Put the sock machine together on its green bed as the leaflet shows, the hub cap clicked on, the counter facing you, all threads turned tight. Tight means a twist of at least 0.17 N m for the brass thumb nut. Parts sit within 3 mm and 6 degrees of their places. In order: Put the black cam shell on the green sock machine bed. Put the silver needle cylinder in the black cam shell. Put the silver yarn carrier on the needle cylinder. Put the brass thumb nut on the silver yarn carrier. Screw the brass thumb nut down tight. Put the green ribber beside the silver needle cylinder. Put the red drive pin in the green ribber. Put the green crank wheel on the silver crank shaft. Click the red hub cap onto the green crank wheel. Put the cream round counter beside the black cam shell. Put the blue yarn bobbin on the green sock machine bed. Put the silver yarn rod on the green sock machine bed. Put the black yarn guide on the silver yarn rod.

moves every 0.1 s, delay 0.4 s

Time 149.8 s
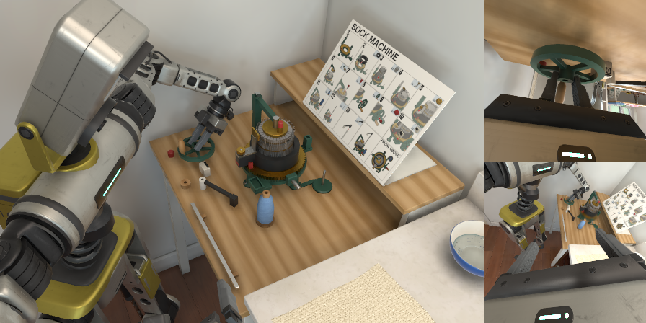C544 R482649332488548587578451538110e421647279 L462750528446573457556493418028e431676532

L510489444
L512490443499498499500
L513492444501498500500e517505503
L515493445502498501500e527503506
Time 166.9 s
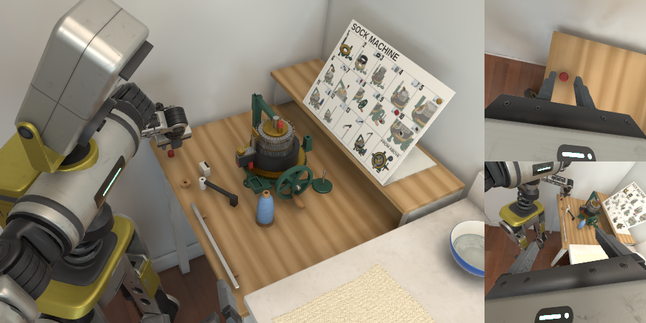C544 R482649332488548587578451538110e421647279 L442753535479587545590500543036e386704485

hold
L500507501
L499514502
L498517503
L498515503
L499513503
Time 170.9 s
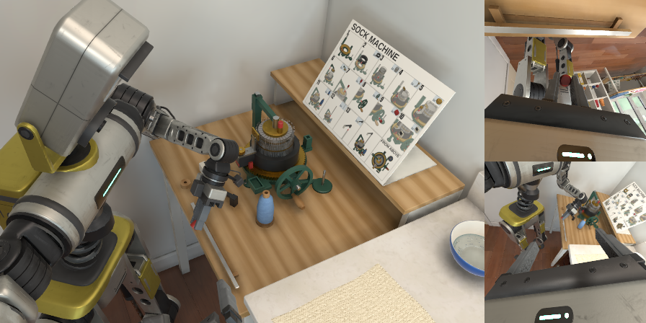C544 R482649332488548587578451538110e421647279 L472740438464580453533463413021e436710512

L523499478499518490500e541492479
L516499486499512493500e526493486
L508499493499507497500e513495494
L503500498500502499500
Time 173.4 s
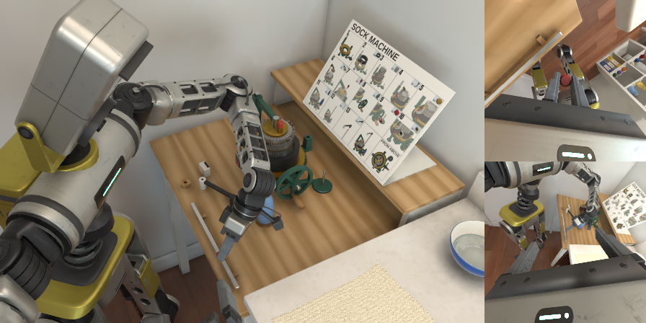C544 R482649332488548587578451538110e421647279 L489737414459585466470453417021e496676502

L508502501503505498500
L518505502506510496500
L530508503510516494500
L538510505513520493500
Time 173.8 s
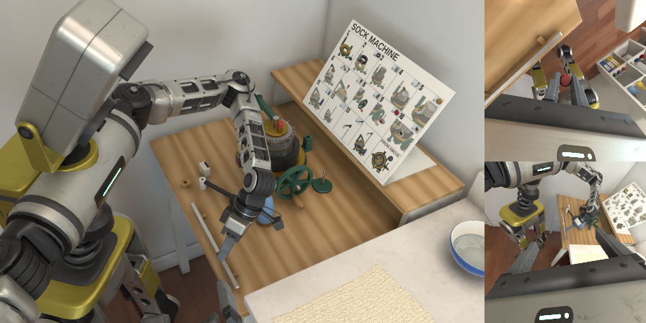C544 R482649332488548587578451538110e421647279 L489737414459585466470453417021e497674502

L543512513516522494500
L545513521519521495500e517492462
L546513529521518497500e514493462
L545513536523516499500e510497464
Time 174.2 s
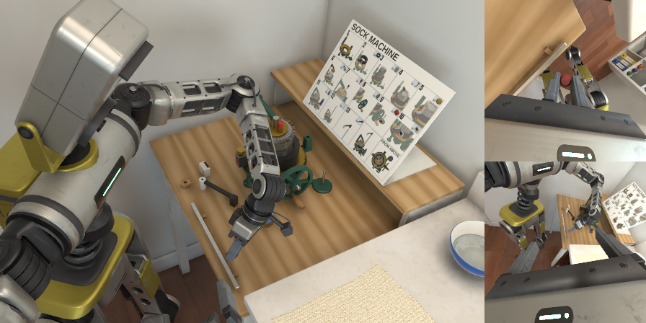C544 R482649332488548587578451538110e421647279 L496739415460590480456462419021e502673494

L542512541523514501500e507501466
L539510544523512502500
L536507548524510502500
L532505550524508502500
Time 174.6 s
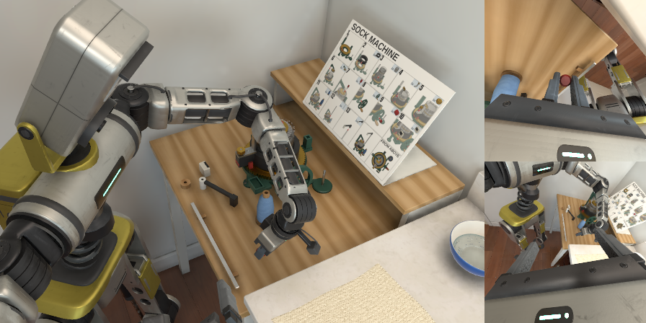C544 R482649332488548587578451538110e421647279 L516744423466593516430487430021e509671477

L528500552524507502500
L524496553524506502500
L519493546521505502500
L513494537517504501500
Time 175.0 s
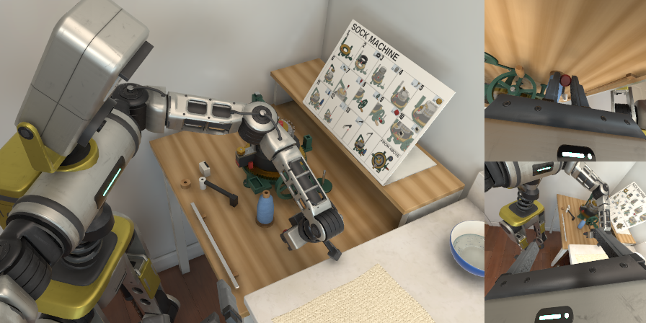C544 R482649331488548587578451538110e421647279 L534749442470579553419507442021e510673463

L504497527510503501500
L498500519e502496511
L497500510501500500500
hold
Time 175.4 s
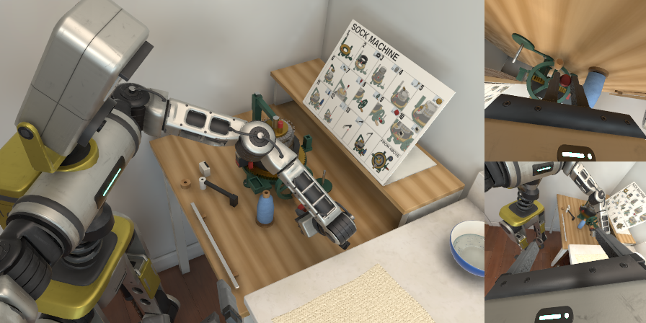C544 R482649332488548587578451538110e421647279 L545747463473556578414522454021e509679455

hold
hold
hold
hold
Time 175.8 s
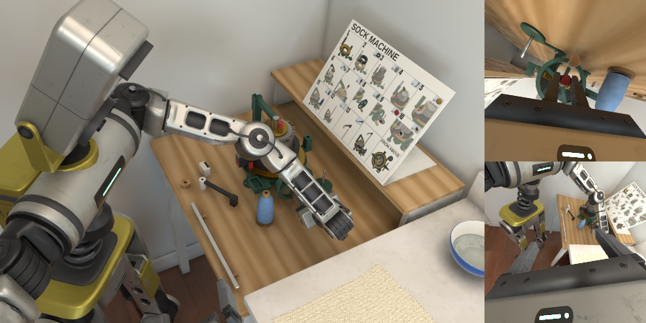C544 R482649332488548587578451538110e421646279 L546746471474548584413526459021e509679457

hold
L499499503
L498497506
L498496507
L497496506
L498498505
L498499505
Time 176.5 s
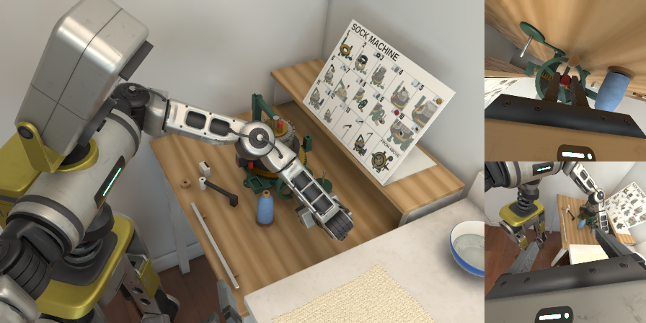C544 R482649331488548587578451538110e421647279 L545746472474548584413526459021e509679457

L498500504
L498500504
L498500504
hold
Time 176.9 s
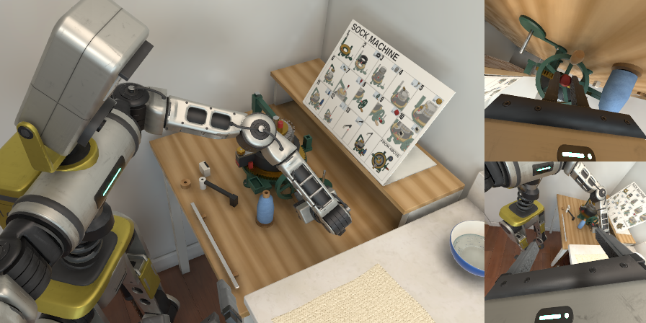C544 R482649332488548587578451538110e421647279 L544745474474548584413526459021e510677461

L498500504
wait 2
L499500502
L500500499
L501501499
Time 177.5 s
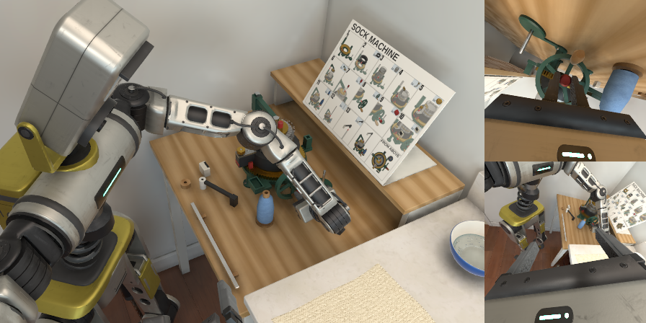C544 R482649331488548587578451538110e421647279 L544745475475549584413526459021e510676463

L501502500
L500501502
L498500504
hold
hold
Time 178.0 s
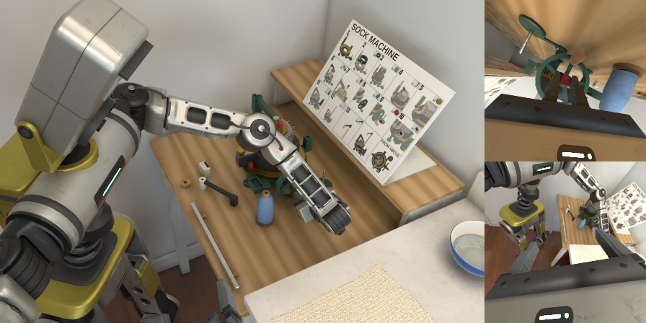C544 R482649332488548587578451538110e421646279 L544745475474548584413526458021e509677462

hold
L500500501
L500499499
L500498499
L500498499
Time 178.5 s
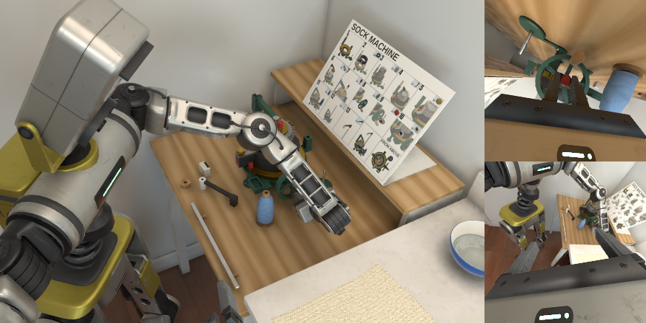C544 R482649331488548587578451538110e421647279 L544745475475549584413526459021e510677462

L499498501
L498499503
L498500503
hold
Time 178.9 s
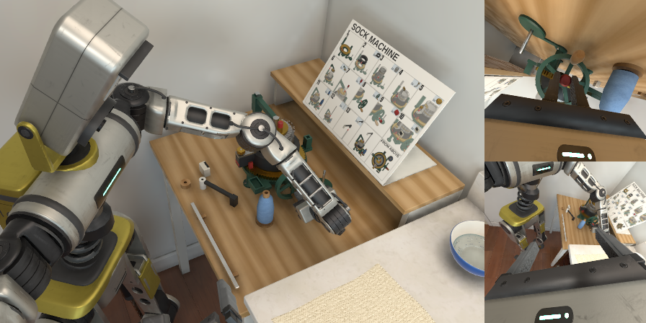C544 R482649332488548587578451538110e421646279 L544745475474548584413526459021e509677462

hold
hold
L499500503
L498500505
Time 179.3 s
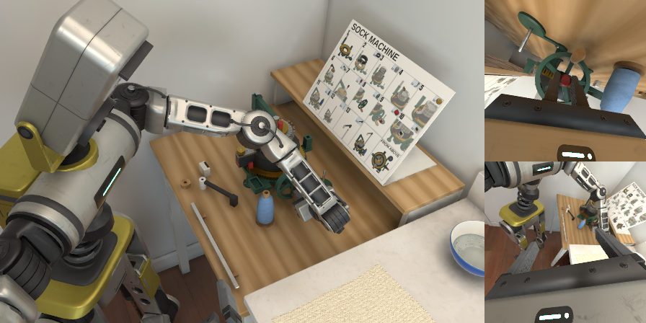C544 R482649332488548587578451538110e421646279 L544744476474548584413526458021e510676463

L497500506
L497500507
L497500507
L496500509
hold
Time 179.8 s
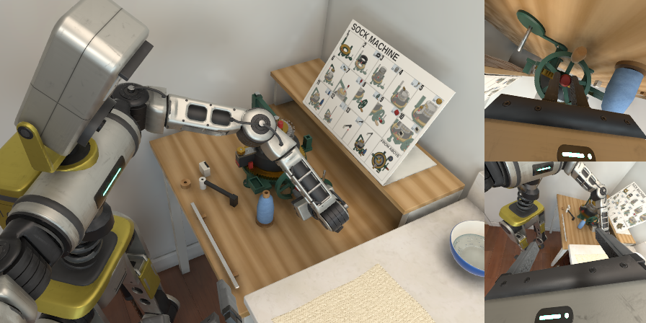C544 R482649331488548587578451538110e421647279 L543744477474548584413526459021e510676465

L496501509
R500499502
hold
hold
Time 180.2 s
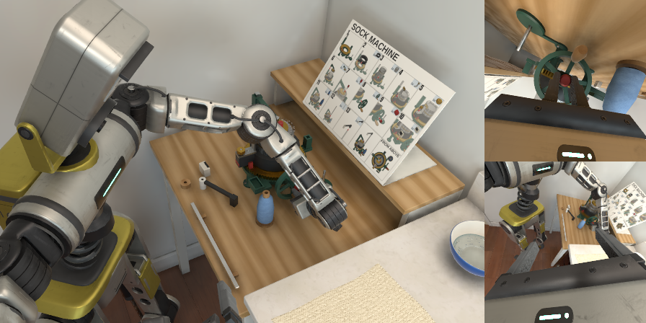C544 R482649331488548587578451538110e421647279 L543744477475549583412526459021e510675467

hold
L498501506
R498500501 L499501503
L500501501
R500500500 L501501499
L501501499
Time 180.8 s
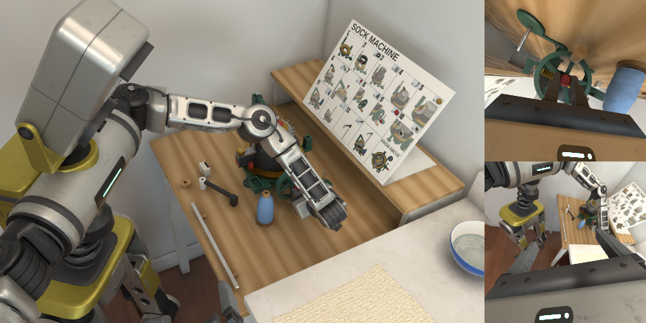C544 R483649331488548587578451538110e421646279 L543744477475549583412526459021e510675467

hold
hold
L501501499500500500512
hold
